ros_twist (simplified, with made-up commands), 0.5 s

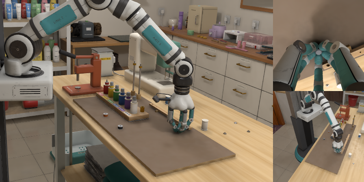R 657 -160 829, 2 2 -100, 93 36 3, 13, tips 0 -14 147, 14 -4 148, 9 12 148, -8 12 147, -13 -4 148. Camera 179 -1447 1410, 21 93 -31, 98 -21 5

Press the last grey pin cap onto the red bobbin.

twist: {linear: {x: -0.048, y: 0.143, z: 0.062}, angular: {x: 0.00, y: 0.00, z: 0.19}}
gripper: {position: 0.000}
thumb: {thumb_x: 0.000, thumb_y: 0.012, thumb_z: -0.008}
index: {index_x: -0.016, index_y: 0.004, index_z: -0.013}
middle: {middle_x: -0.010, middle_y: -0.015, middle_z: -0.013}
ring: {ring_x: 0.010, ring_y: -0.014, ring_z: -0.011}
little: {little_x: 0.017, little_y: 0.005, little_z: -0.012}
